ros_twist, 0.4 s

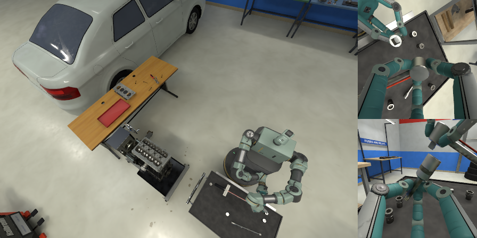R 500 132 971, 95 26 14, 30 -83 -48, 3, tips 0 -16 145, 4 4 146, -5 4 146. L 563 102 1063, -3 53 -85, 1 85 53, 23, tips 0 25 145, 16 -10 146, -13 -8 145. Base. Camera 827 -358 2515, -37 -34 -87, -56 83 -9

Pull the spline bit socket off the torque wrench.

right_twist: {linear: {x: -0.008, y: -0.129, z: 0.029}, angular: {x: -0.43, y: -0.11, z: 0.35}}
right_gripper: {position: 0.041}
right_thumb: {thumb_x: 0.000, thumb_y: 0.000, thumb_z: 0.000}
right_index: {index_x: 0.000, index_y: 0.000, index_z: 0.000}
right_middle: {middle_x: 0.000, middle_y: 0.000, middle_z: 0.000}
left_twist: {linear: {x: -0.002, y: 0.064, z: -0.114}, angular: {x: -0.30, y: -0.02, z: -0.02}}
left_gripper: {position: 0.021}
left_thumb: {thumb_x: 0.000, thumb_y: 0.000, thumb_z: 0.000}
left_index: {index_x: 0.000, index_y: 0.000, index_z: 0.000}
left_middle: {middle_x: 0.000, middle_y: 0.000, middle_z: 0.000}
cmd_vel: {linear: {x: 0.000, y: 0.000}, angular: {z: 0.000}}
